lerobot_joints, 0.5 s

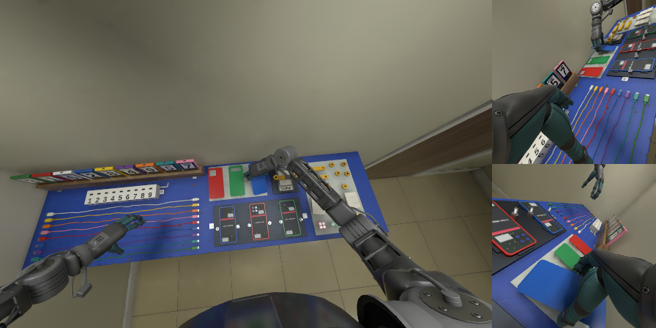R joints 15 23 -33 88 62 -70 -73, 447 -95 34, 8 3 -100, -7 100 2, 68, tips 15 -3 125, 24 82 125, 6 79 125, -10 41 61. L joints 30 114 -87 130 -7 4 69, 252 414 156, 0 0 -100, -82 57 0, 96, tips 15 12 123, 21 -106 124, 4 -106 125, -13 -107 122. Torso joints 538. Base. Head -9 69. Camera 215 -8 818, 36 -5 -93, -15 -99 0
{"right_j1.pos": 14.5, "right_j2.pos": 23.4, "right_j3.pos": -32.9, "right_j4.pos": 88.0, "right_j5.pos": 62.0, "right_j6.pos": -70.1, "right_j7.pos": -73.3, "right_grip.pos": 71, "right_thumb_x.pos": 15.1, "right_thumb_y.pos": -2.8, "right_thumb_z.pos": 124.8, "right_index_x.pos": 23.8, "right_index_y.pos": 81.6, "right_index_z.pos": 125.2, "right_middle_x.pos": 5.9, "right_middle_y.pos": 79.3, "right_middle_z.pos": 125.2, "right_ring_x.pos": -10.2, "right_ring_y.pos": 41.3, "right_ring_z.pos": 61.0, "left_j1.pos": 29.7, "left_j2.pos": 113.7, "left_j3.pos": -86.9, "left_j4.pos": 130.3, "left_j5.pos": -6.6, "left_j6.pos": 3.6, "left_j7.pos": 69.4, "left_grip.pos": 100, "left_thumb_x.pos": 15.0, "left_thumb_y.pos": 12.0, "left_thumb_z.pos": 123.1, "left_index_x.pos": 21.1, "left_index_y.pos": -105.7, "left_index_z.pos": 124.2, "left_middle_x.pos": 4.0, "left_middle_y.pos": -106.2, "left_middle_z.pos": 125.3, "left_ring_x.pos": -12.5, "left_ring_y.pos": -106.9, "left_ring_z.pos": 121.5, "t1.pos": 537.6, "forward.pos": 0.0, "left.pos": 0.0, "turn_left.pos": 0.0, "pan.pos": -8.6, "tilt.pos": 68.7}

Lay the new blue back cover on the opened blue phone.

{"right_j1.pos": 10.5, "right_j2.pos": 24.5, "right_j3.pos": -33.6, "right_j4.pos": 105.2, "right_j5.pos": 56.0, "right_j6.pos": -74.4, "right_j7.pos": -59.0, "right_grip.pos": 66, "right_thumb_x.pos": 15.2, "right_thumb_y.pos": 0.0, "right_thumb_z.pos": 125.2, "right_index_x.pos": 23.9, "right_index_y.pos": 78.0, "right_index_z.pos": 125.2, "right_middle_x.pos": 5.9, "right_middle_y.pos": 77.7, "right_middle_z.pos": 125.2, "right_ring_x.pos": -10.2, "right_ring_y.pos": 40.9, "right_ring_z.pos": 61.7, "left_j1.pos": 29.6, "left_j2.pos": 113.7, "left_j3.pos": -86.8, "left_j4.pos": 130.3, "left_j5.pos": -6.6, "left_j6.pos": 3.5, "left_j7.pos": 69.4, "left_grip.pos": 100, "left_thumb_x.pos": 15.0, "left_thumb_y.pos": 12.0, "left_thumb_z.pos": 123.1, "left_index_x.pos": 21.1, "left_index_y.pos": -105.6, "left_index_z.pos": 124.2, "left_middle_x.pos": 4.0, "left_middle_y.pos": -106.2, "left_middle_z.pos": 125.3, "left_ring_x.pos": -12.6, "left_ring_y.pos": -106.9, "left_ring_z.pos": 121.5, "t1.pos": 537.6, "forward.pos": 0.0, "left.pos": -0.2, "turn_left.pos": 0.0, "pan.pos": -8.8, "tilt.pos": 68.7}
